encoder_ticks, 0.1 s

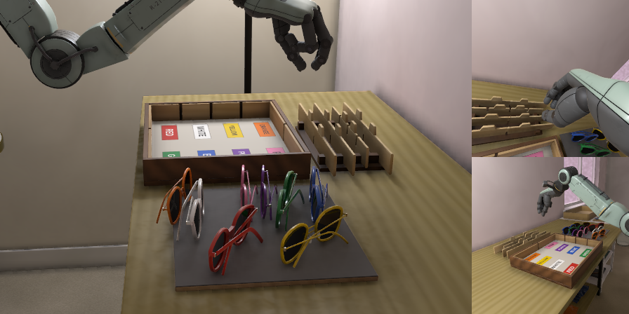R joints 6 26 102 -13 -76 28, 765 -96 207, 33 3 -94, 80 -54 26, 14, tips 20 39 149, 30 72 150, 8 73 150, -13 48 80. Torso joints 621. Base. Camera 426 -1301 467, 15 93 -35, 99 -16 0
2115,2343,3210,1894,1179,2363,14,20,39,149,30,72,150,8,73,150,-13,48,80,621,0,0,2048

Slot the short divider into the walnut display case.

2109,2397,3138,1943,1174,2275,14,20,40,149,30,72,150,8,72,150,-13,48,80,621,0,0,2048
